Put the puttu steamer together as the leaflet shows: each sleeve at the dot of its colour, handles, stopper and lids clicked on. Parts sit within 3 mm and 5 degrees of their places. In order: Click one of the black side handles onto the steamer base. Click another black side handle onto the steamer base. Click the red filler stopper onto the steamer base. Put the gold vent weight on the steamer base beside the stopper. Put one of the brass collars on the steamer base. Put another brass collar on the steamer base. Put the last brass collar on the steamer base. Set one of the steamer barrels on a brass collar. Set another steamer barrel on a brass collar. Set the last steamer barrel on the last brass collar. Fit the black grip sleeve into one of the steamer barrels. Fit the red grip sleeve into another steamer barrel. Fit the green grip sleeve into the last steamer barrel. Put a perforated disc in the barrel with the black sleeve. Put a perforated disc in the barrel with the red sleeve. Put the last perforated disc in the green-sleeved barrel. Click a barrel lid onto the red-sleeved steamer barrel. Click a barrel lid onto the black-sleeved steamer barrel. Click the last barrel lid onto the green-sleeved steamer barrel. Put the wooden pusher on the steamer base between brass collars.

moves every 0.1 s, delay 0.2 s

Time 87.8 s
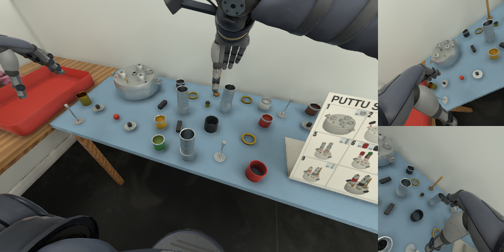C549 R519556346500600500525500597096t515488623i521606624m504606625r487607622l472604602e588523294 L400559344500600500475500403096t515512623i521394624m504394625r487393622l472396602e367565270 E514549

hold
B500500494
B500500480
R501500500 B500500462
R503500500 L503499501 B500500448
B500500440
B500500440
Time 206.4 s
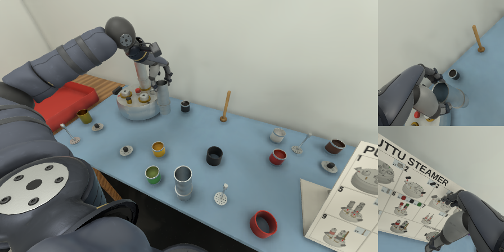C545 R639575257500600500557500582096t515488623i521606624m504606625r487607622l472604602e619552161 L471577387500600500443500418042t515483624i524426625m506425625r490459557l479459552e395554324 E535545

L461481535
L461486534
L463493531
L475505521
L488514510
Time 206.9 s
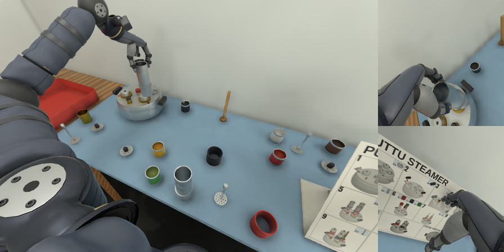C545 R639575257500600500557500582096t515488623i521606624m504606625r487607622l472604602e619552161 L450567406500600499443500418043t515483624i524425625m507425625r490458556l478458551e397553326 E535545

L497512502
hold
hold
L500499500
hold
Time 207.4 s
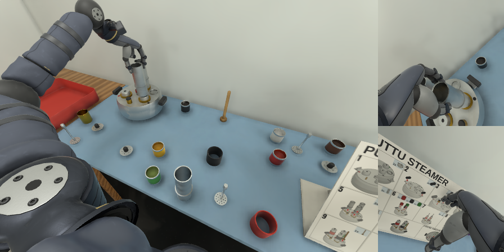C545 R639575257500600500557500582096t515488623i521606624m504606625r487607622l472604602e619552161 L445571410500600500443500418043t515483624i524425625m507425625r490458556l478458551e397554326 E535545

L500502500
L501504500500500499500
L501505500
L501505500
L500505500
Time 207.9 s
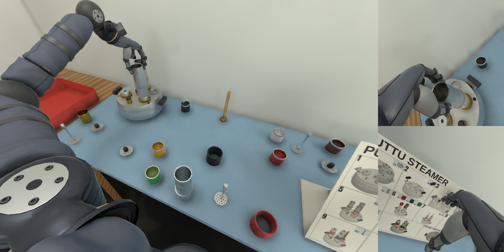C545 R639575257500600500557500582096t515488623i521606624m504606625r487607622l472604602e619552161 L445573410500600500443500418043t515483624i524425625m507425625r490458556l478458551e397554326 E535545

L500505499t502478495r500499500
L500505499
L500505500
L500505500
L500504500
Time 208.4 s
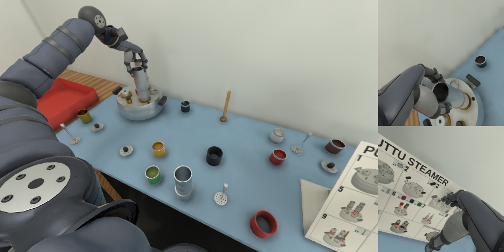C545 R639575257500600500557500582096t515488623i521606624m504606625r487607622l472604602e619552161 L445576410500600500443500418043t515483624i524425625m507425625r490457556l478458551e396554325 E535545

L500502499
hold
hold
L500499500
Lt501483497i499508499m499508498
Lt500494500i500503500m500503500
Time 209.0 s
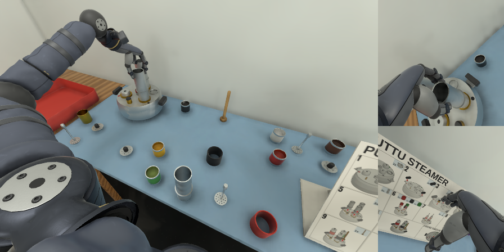C545 R639575257500600500557500582096t515488623i521606624m504606625r487607622l472604602e619552161 L445578410500600500443500418043t516483624i524425625m507425625r490457556l478458551e395554324 E535545

Lt500501500i500499500m500499500
L500500500t500502500i500498500m501498500
Lt500503500i500497500m500497500
Lt500504500i500496500m500496500
Lt500507500i500493500m500493500r500502503l501502502
Lt500504500r500501503l500501503
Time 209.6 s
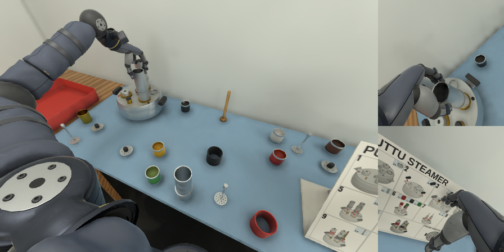C545 R639575257500600500557500582096t515488623i521606624m504606625r487607622l472604602e619552161 L445578410500600500443500418049t516486625i524422625m507422626r490457556l478458551e395554325 E535545

Lr500502507l500501504
Lr500500504l500501503
L500498500r500500504l501503504
L500488500r500500502l501502503
L501477498500501500500r500500502l500500504
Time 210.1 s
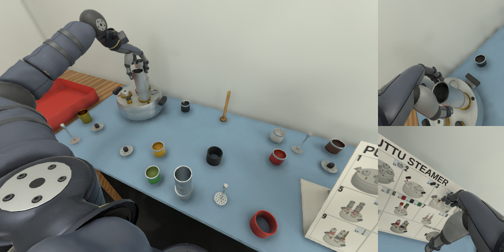C545 R639575257500600500557500582096t515488623i521606624m504606625r487607622l472604602e619552161 L445578410500600500443500418060t515491625i524416625m507416626r490459562l478460555e395554325 E535545

L505473488500506500500r500500502l500500502
L511476477500512500500
L514485469500516500500r500501501
L517494464499518500500
L517499462499518500500r500501501
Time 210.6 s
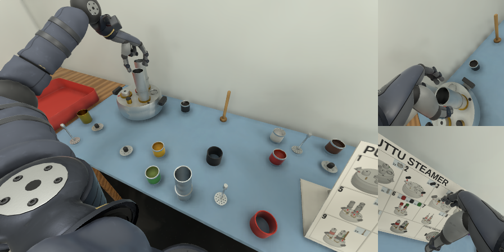C545 R639575257500600500557500582096t515488623i521606624m504606625r487607622l472604602e619552161 L448566404501600500434501425060t515491625i524416625m507416626r490459565l479461559e396553326 E535545

L518502462499519499500l500499500
L518503462499519499500
L518504462500519500500
L518505463500519500500
L518505463499519499500
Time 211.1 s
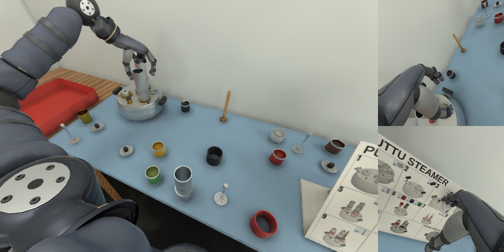C545 R639575257500600500557500582096t515488623i521606624m504606625r487607622l472604602e619552161 L458566384500600500412500452060t515491625i524416625m507416626r490460566l478461559e391552319 E535545

L518506462499519499500
L517506462499519500500e496501496
L518507462499519500500e498502498
L518507463500519500500e499501499
L518507463500519500500e499500500
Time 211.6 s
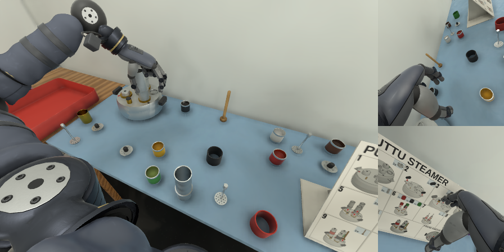C545 R639574257500600500557500582096t515488623i521606624m504606625r487607622l472604602e619552161 L467569363500600500401500485060t515491625i524416625m507416626r490460566l478461559e388551315 E535545

L518508462499519499500e500501502
L518509462499519499500e503501504
L518509463500518500500e504502506
L518509463500518500500
L518510462499519500500
